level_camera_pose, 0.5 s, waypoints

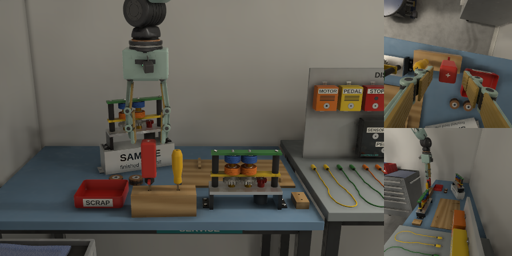R -124 346 1093, -1 100 0, -100 -1 -4, 70. Camera 563, 0 29 96, 100 0 0
R469587523499600500400499496070

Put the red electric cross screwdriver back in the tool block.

R469570523500600501400500496070
